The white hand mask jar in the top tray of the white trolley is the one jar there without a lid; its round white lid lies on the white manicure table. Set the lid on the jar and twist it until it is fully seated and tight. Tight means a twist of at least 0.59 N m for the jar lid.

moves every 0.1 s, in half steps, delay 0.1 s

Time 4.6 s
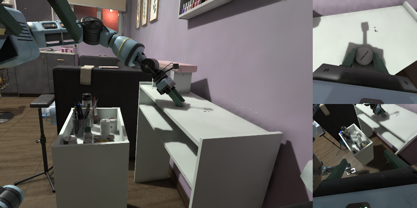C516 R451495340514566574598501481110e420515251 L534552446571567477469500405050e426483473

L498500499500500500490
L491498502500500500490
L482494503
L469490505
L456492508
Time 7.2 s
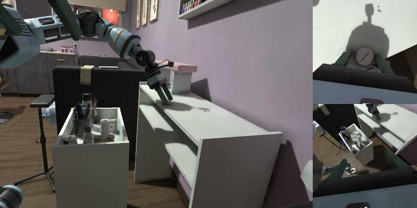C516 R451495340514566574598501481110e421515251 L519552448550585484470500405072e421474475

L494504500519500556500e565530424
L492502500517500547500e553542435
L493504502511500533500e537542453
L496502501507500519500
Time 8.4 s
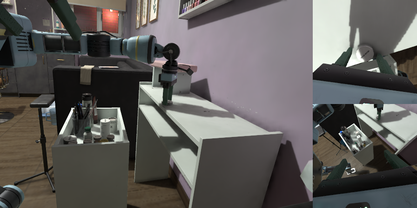C516 R451496340514566574598501481110e421515251 L517553449501600500469500405072e439498455

L500498500
hold
hold
hold
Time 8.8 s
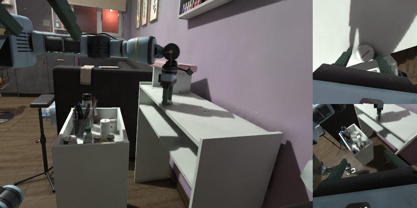C516 R451495340514566574598501481110e421515251 L517553449501600500469500405072e439500455

L498504499500500500460
L497508497500500500460
L498508499500500500460
L500504500500500500460
L500502500500500500490
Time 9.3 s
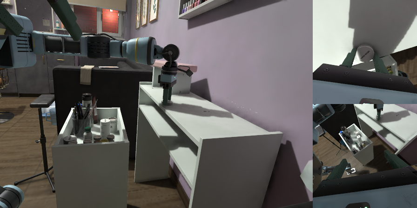C516 R451495340514566574598501481110e421515251 L516554448501600500469500405050e439500456

L500502500500500500490
L498492501500500500490
L493478502501498498500
L484456506502494492500
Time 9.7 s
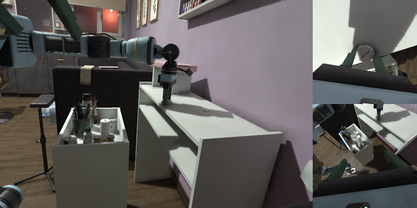C516 R451495340514566574598501481110e421515251 L516553448501600500469500405050e439500456

L472446508502490486500
L465454512503484478500
L461468513504480472500
L459474513505478470500
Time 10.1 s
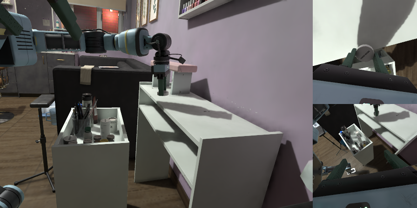C516 R451495340514566574598501481110e420515251 L510543451514599503479506402050e431495470

L448478513502474471500
L430488517498468472500
L413494520493466475500
L400502520489466488500
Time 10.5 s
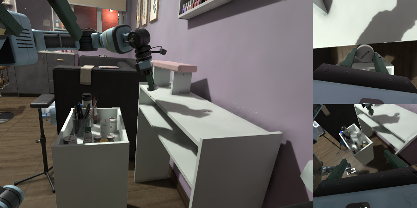C516 R451495340513566574598501481110e421515251 L497539454534593510502510400050e415494487

L392506519487466500500
L389512521485468508500
L389518521483468516500
L389524521482468524500
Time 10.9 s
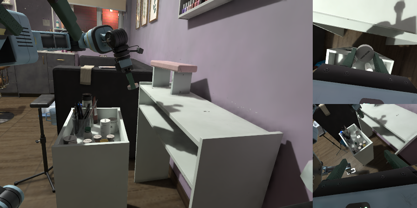C516 R451495340513566574598501481110e421515251 L474541459533594509527500404050e396496498

L394528518484470531500
L408528514486474533500
L428524512488480532500
L450518508492488527500
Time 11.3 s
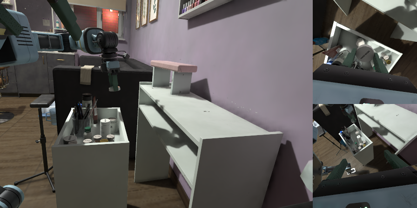C516 R451495340514566574598501481110e420515251 L453547462512599502547497412050e383498503

L472510504495494517500
L487504500
hold
hold
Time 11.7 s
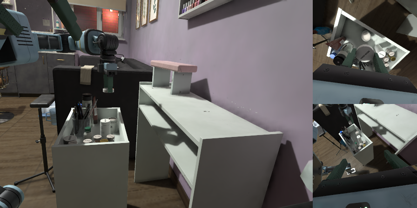C516 R451495340514566574598501481110e421515251 L447548463501600499551499414050e381499503

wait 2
L502510501498498499500
L505522504496498499500
L509540505493500496500
L511554505492500493500
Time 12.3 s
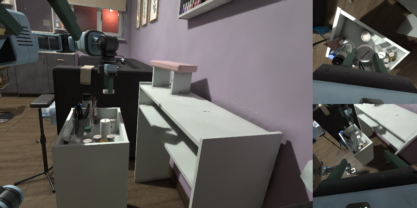C516 R451495340514566574598501481110e421515251 L448551463502600498551497414050e380499504

L512570508492498493500
L514582508491498495500
L513584506493500496500
L509576505495500496500
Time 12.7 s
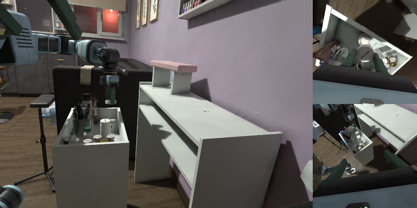C516 R451495340514566574598501481110e421515251 L451565465505599492552490415050e379501504

L503562503
L500546500
L500530500
L500518500
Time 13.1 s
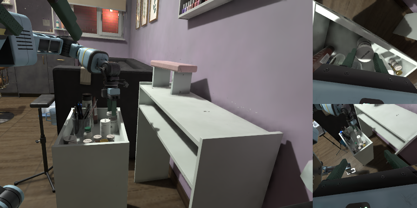C516 R451495340514566574598501481110e421515251 L452579465507599489552487415050e381503503

L500510500
hold
hold
hold
